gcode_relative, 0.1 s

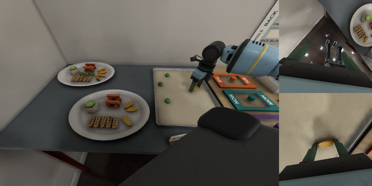R 397 -546 20, 1 -1 -100, 4 -100 1, 57. L 374 256 310, -1 0 -100, 0 -100 0, 110. Base. Head -32 45. Camera 186 -43 424, 60 -37 -71, -53 -85 0

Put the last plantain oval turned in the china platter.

T1 G91 G1 X0.0 Y0.0 Z8.0 A0.0 B0.0 C0.0 S55.1
